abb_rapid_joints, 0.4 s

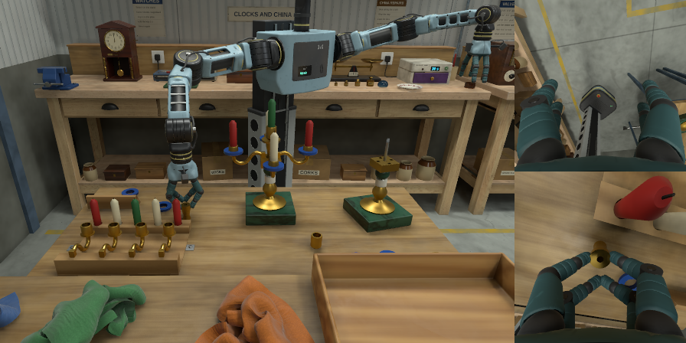R joints 105 100 -129 71 -84 66 -97, 283 -670 47, 0 0 -100, -38 -93 0, 20, tips 18 -18 129, 19 18 130, -19 6 126, -19 -4 126. L joints 119 54 -113 56 -77 100 -47, 534 472 331, 0 0 -100, 69 -73 0, 112, tips 19 66 131, 19 -66 131, -19 -66 131, -19 66 131. Torso joints 684. Base. Camera 1147 -1086 574, -71 57 -42, 62 79 1
T_ROB_R: MoveAbsJ [104.8,99.6,-129.0,71.1,-84.3,66.1,-96.8], vmax, fine, tool0;
T_ROB_R: g_MoveTo 20.0;
T_ROB_R: Set_thumb [18.3,-18.1,129.4];
T_ROB_R: Set_index [18.6,18.1,130.4];
T_ROB_R: Set_middle [-18.6,5.9,126.0];
T_ROB_R: Set_ring [-18.6,-3.9,125.6];
T_ROB_L: MoveAbsJ [119.2,54.0,-112.9,55.8,-77.1,100.3,-47.0], vmax, fine, tool0;
T_ROB_L: g_MoveTo 111.7;
T_ROB_L: Set_thumb [18.6,66.0,131.1];
T_ROB_L: Set_index [18.6,-66.1,131.0];
T_ROB_L: Set_middle [-18.6,-66.1,131.0];
T_ROB_L: Set_ring [-18.6,66.0,131.1];
Set_torso [683.6];
Set_base [0.0,0.0,0.0];

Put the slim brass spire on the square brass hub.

T_ROB_R: MoveAbsJ [105.4,103.9,-116.7,76.0,-90.9,77.7,-94.9], vmax, fine, tool0;
T_ROB_R: g_MoveTo 5.1;
T_ROB_R: Set_thumb [18.3,6.9,118.4];
T_ROB_R: Set_index [18.6,-19.9,107.4];
T_ROB_R: Set_middle [-18.6,-17.2,110.9];
T_ROB_R: Set_ring [-18.6,18.1,110.6];
T_ROB_L: MoveAbsJ [119.2,54.1,-112.9,55.8,-77.1,100.3,-47.0], vmax, fine, tool0;
T_ROB_L: Set_thumb [18.6,66.1,131.0];
T_ROB_L: Set_ring [-18.6,66.1,131.0];
